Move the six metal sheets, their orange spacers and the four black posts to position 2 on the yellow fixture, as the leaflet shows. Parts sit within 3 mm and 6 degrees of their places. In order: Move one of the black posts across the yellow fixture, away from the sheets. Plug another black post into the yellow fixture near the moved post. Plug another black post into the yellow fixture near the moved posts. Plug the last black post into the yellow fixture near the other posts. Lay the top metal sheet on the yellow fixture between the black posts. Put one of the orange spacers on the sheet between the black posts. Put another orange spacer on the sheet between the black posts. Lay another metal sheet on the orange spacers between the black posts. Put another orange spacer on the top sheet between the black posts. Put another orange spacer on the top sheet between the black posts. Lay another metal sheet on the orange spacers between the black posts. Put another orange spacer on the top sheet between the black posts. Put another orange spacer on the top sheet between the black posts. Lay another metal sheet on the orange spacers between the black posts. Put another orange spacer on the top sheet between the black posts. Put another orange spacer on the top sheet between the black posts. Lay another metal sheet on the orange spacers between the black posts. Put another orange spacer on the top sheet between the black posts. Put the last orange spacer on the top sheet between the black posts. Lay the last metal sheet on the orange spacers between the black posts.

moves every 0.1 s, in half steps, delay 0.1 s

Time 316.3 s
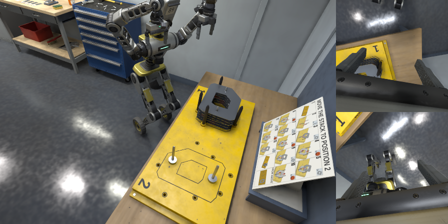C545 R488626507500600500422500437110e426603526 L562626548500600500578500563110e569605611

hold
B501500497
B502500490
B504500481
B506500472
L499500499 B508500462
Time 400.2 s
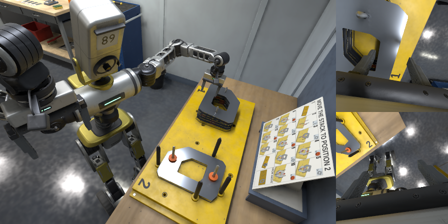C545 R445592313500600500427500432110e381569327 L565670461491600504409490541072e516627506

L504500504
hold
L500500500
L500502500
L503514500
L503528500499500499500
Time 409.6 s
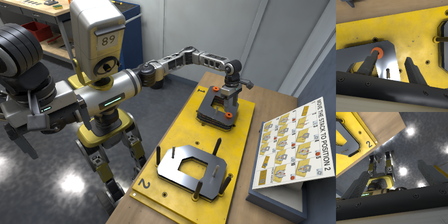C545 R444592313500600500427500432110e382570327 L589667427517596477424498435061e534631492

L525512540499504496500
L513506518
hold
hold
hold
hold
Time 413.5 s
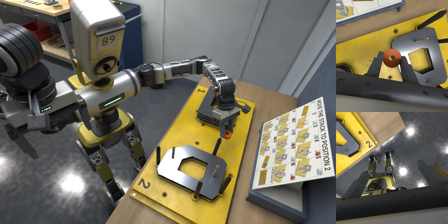C545 R444592313500600500427500432110e382570327 L569661374519593467415499447038e550628463

L460504398497506497500
L462520405497506497500
L468536417497506497500
L479544448
L490540479
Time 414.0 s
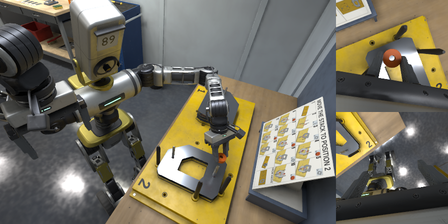C545 R444592313500600500427500432110e382570327 L559666348519592465412500452038e553629440

L499524496
hold
hold
hold
L501512501
L501528501
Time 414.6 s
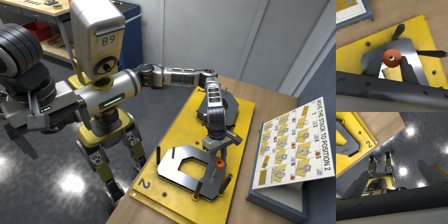C545 R444592313500600500427500432110e382570327 L559670347519591464412500452038e553631438

L501546501
L500560500
L500576500
L500584500e499526504
L500568500
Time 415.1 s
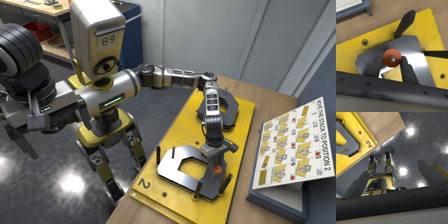C545 R444592313500600500427500432110e382570327 L559684347519591464412500452038e553637438

L499542501500502500514
L499518501
hold
L500500500
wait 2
L500482500
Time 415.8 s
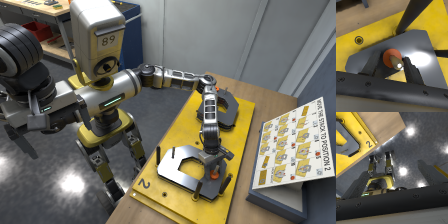C545 R444592313500600500427500432110e382570327 L559695347519591464412500453052e552640439

L501460499
L501430499
L500408500
L500394500
L500396506
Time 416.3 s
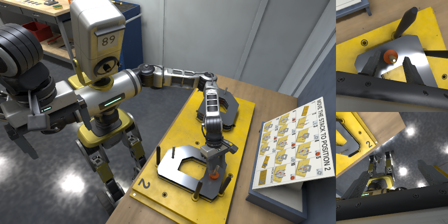C545 R444592313500600500427500432110e382570327 L559681347519591464412500452052e553635439

L506418537500502500500
L514444571501504501504
L517470593500506503500
L517490602500508503497
L517500605501508501500
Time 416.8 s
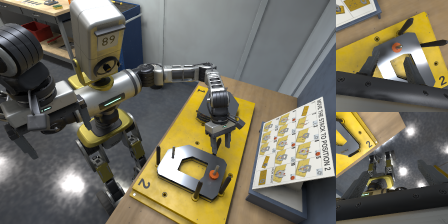C545 R444592313500600500427500432110e382570327 L561661360518591464411499455056e552629450

L517502605503508503500
L518502606503508503500
L518500606503508503500
L518500606503508503500
L518502606500508503505
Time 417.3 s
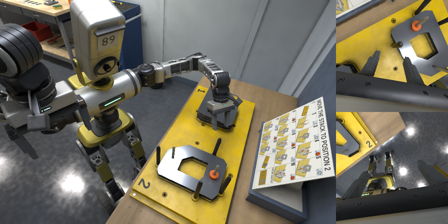C545 R444592313500600500427500432110e382570327 L566661390513592463408498462053e544630477

L517502605500508503500
L517500605503508503497
L520500605503508503500
L520500605501508501500e449506548
L518502606501508501500e453508541
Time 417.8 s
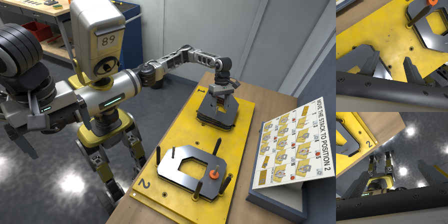C545 R444592313500600500427500432110e382570327 L571661419508593463405496469054e528630497

L518502606503508503500e458506534
L518506606503506503500e462504527
L518510606501506501500
L518510603501508501500
L518512603503508503504
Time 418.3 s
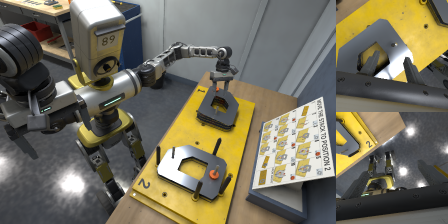C545 R444592313500600500427500432110e382570327 L576662448504593463403495476054e516632506

L518516603503506503500
L518520603501506501497e490502507
L518522603501506501500e494504503
L517522596501506501500e500500500
L513518572503506500500e504498499
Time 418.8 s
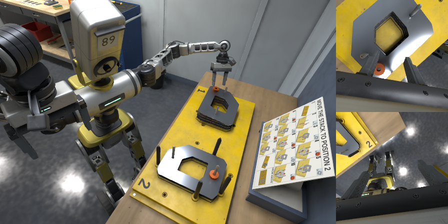C545 R444592313500600500427500432110e382570327 L581667477500593464402493482056e512632508

L508512548e506498497
L506506523e504500499
Le501500499
L500500500
hold
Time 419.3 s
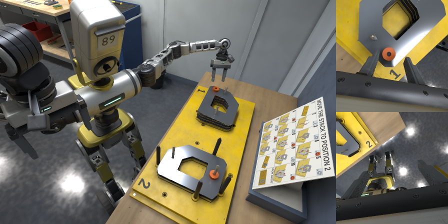C545 R444592313500600500427500432110e382570327 L583670489498594465401493485056e513632508

L500502500
L501516499
L501532499
L501552499
L500564500
L500554500
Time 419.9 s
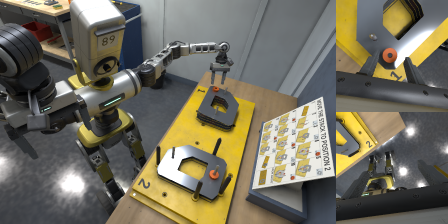C545 R444592313500600500427500432110e382570327 L583677488498594465401493485056e512632508

L500536500e497510500
L500518500
hold
hold
L500500500500500500470
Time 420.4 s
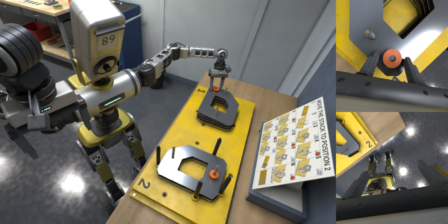C545 R444592313500600500427500432110e382570327 L583685488499594465401493485056e512634508

hold
hold
hold
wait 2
L500480500
L499458499
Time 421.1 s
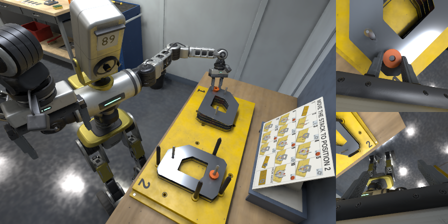C545 R444592313500600500427500432110e382570327 L583685488499594465401493485038e512634508

L493434487
L483420472500502500500
L468432445500504500500e486500506
L453456422499504499500e479508510
L449478409497506500500e476510510
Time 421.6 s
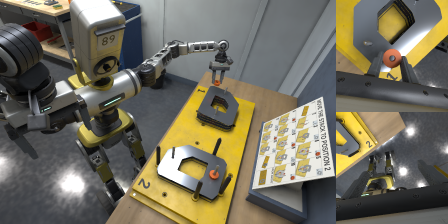C545 R444592313500600500427500432110e382570327 L579669482499594465401493486038e510632509

L445492405497506500500
L444498404496506499500
L444500404496506499500
L446500404497508500500e504504499
L445500402497508500500e514506494
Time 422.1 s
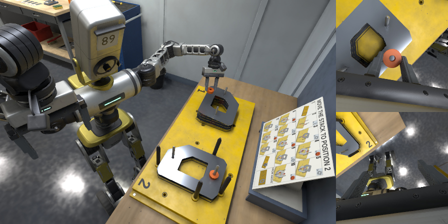C545 R444592313500600500427500432110e382570327 L564666456499593464401495491038e505633511

L445500402497506500500e518502493
L444500404496506499500e525498489
L444500404496506499500e535496482
L444500404497506500500e547496479
L446500404497506500500
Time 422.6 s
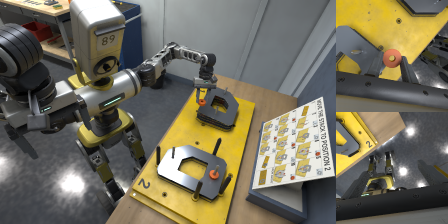C545 R444592313500600500427500432110e382570327 L549666430498593463400496497038e511633508

L445502405497508500500
L445500405496508499500
L445500405496506499500
L445500405499506499500
L445500405499506499500
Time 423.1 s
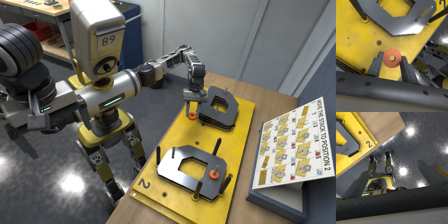C545 R444592313500600500427500432110e382570327 L534666404496592461400498503038e530631496

L446498404497506500500e572492394
L445500405496506499500e562488387
L446504407497506497500e552488383
L449510415499506499500
L465520439
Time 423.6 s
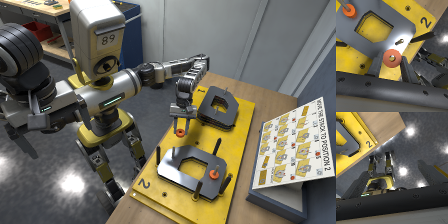C545 R444592313500600500427500432110e382570327 L519666378496592460400499509038e549628465

L482526467
L493516487497500500500
hold
hold
hold
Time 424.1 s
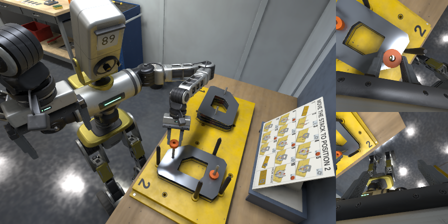C545 R444592313500600500427500432110e382570327 L514670369495591459401500511038e552630453

L501514501
L504530501501500499500
L501546501
L500558500
L500576500
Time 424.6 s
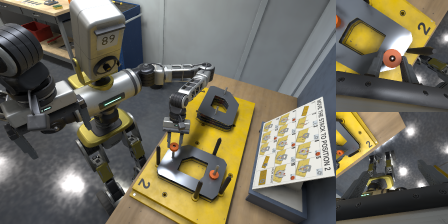C545 R444592313500600500427500432110e382570327 L514678369496591460401500511037e552632453

L500586500
L500570500e499524501
L500544500500500500514
L500518500
hold
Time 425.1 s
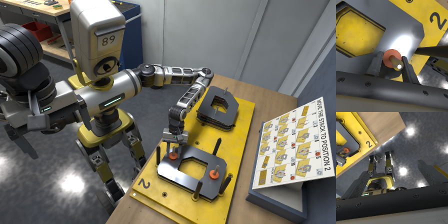C545 R444592313500600500427500432110e382570327 L514695369496592460401500511051e552639454

hold
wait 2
L500482500
L500458500
L500430500
L503408503500500500505
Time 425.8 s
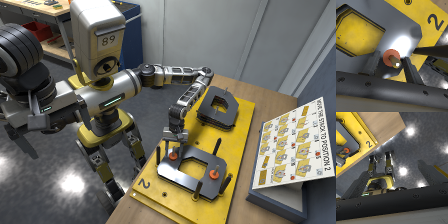C545 R444592313500600500427500432110e382570327 L514691369496591460401500511051e552638454

L510404516503502500500
L518414533506504500500
L534446562508508500500
L548476588511510500503
L555494598514510500500
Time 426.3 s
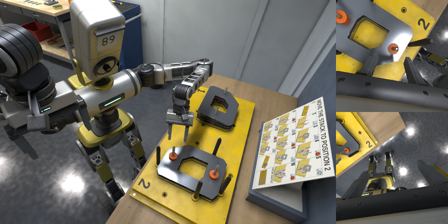C545 R444592313500600500427500432110e382570327 L518669377495593463401500514056e550630462

L555502598516510499503
L555504598516510499500
L555504600516510499503
L555502600516510499500
L556502599516510499500
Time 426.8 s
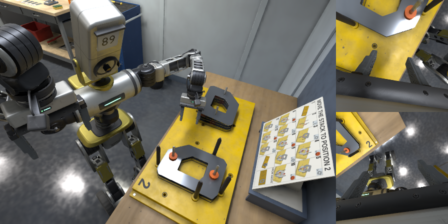C545 R444592313500600500427500432110e382570327 L533668404493597476403498524065e537630487

L556504599516512499500
Re499500499 L555504600516512499505e456508541
L556504599514510497500
L556506599513508499500
L558508600516508499500
